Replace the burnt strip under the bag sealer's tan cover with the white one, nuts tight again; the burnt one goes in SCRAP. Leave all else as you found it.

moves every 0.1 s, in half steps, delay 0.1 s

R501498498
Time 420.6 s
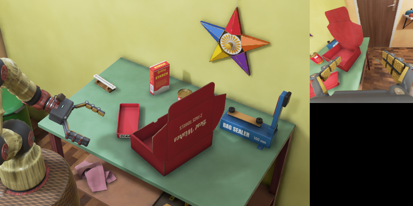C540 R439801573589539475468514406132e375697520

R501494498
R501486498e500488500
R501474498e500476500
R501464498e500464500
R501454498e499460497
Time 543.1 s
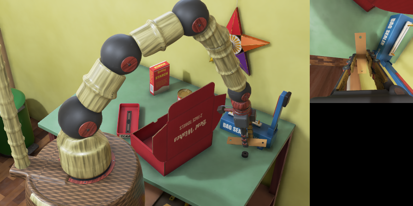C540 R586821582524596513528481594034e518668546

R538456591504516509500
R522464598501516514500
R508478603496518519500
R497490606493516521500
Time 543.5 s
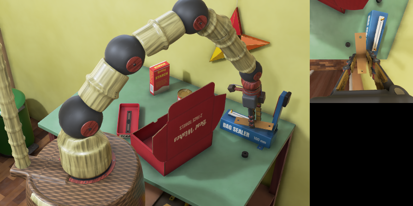C540 R594814601518598511541482590034e518670553

R490506602490514522500
R484522592491514520500
R486538565491512516500
R487544539494510510500
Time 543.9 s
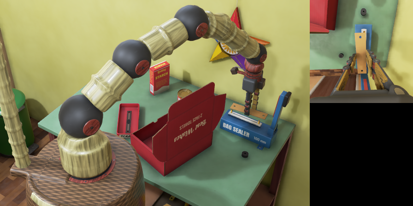C540 R592817622504600503552496585034e521684565

R492536514497506505500
R495522501
Re511522509
R497498498
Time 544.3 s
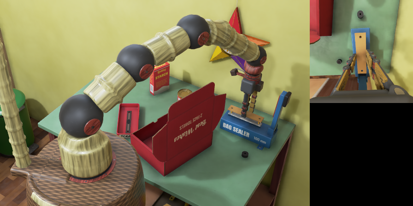C540 R591824625500600500555500583034e522695570

hold
hold
R498496499
R499496497
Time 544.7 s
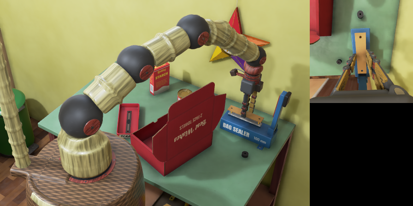C540 R591824625500600500555500584034e523695570

R498498496
R498502496
R497504498
R497504498
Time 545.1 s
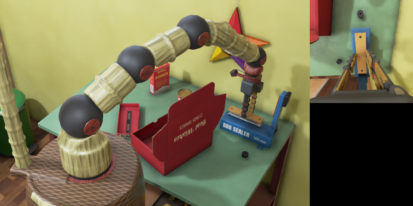C540 R591825625500600500555500584034e523696570

R498504499
R497506498
R497506498
R497506498
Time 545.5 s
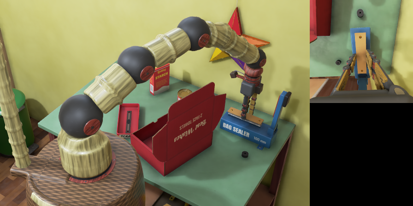C540 R591827625500600500555500584034e523697571

R498506499
R497506498
R497506498
R497502498
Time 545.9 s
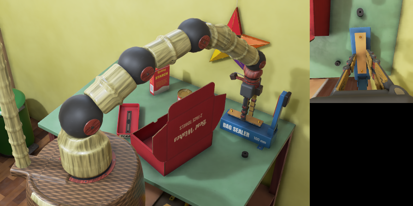C540 R591829625500600500555500584034e523699571

hold
R498498496500502500500
R497498498
hold
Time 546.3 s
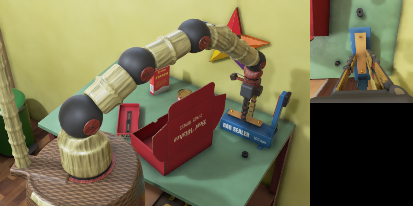C540 R591829625500600500556500583034e524699571

hold
hold
hold
R497498498500500500510
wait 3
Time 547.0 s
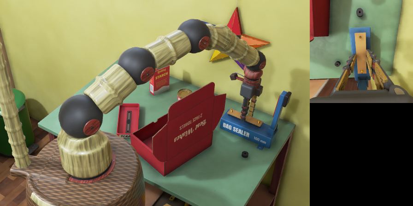C540 R591830625500600500556500583036e524700571

hold
hold
hold
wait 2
R498478499500498500497
